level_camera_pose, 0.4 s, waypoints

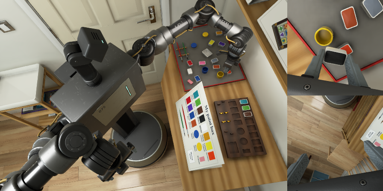R -184 688 65, 0 100 0, 67 0 74, 110. L 365 1097 663, 0 100 1, 59 0 81, 41. Base. Camera 1178, -14 90 42, 99 16 0
R454672266500600500567500574110 L591774416500600501559500581041 B500500500

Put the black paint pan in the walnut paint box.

L596774377500600500586500552035
